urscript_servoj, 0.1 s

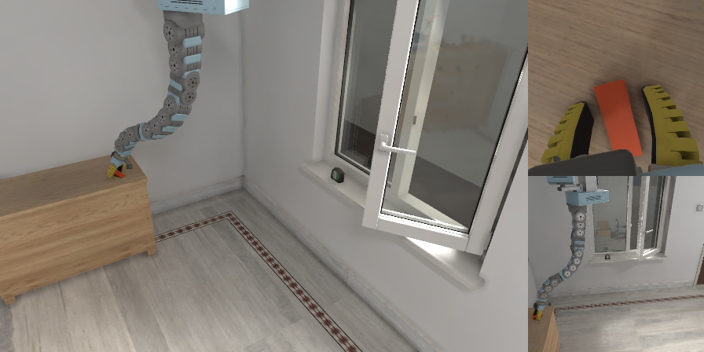R joints 19 3 -11 15 -15 -15 -12, 637 14 -28, 47 2 -88, 1 -100 -1, 58. Torso joints 269. Base. Camera -913 1482 1104, 35 -79 -50, -91 -41 1
servoj([0.3345, 0.0609, -0.1843, 0.2592, -0.2673, -0.2593, -0.2059])
rq_move(94)
set_torso([0.269])
set_base([0.000, 0.000, 0.0000])

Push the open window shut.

servoj([0.3325, 0.0582, -0.1848, 0.2642, -0.2657, -0.2630, -0.2105])
rq_move(96)
set_base([0.000, 0.000, 0.0002])
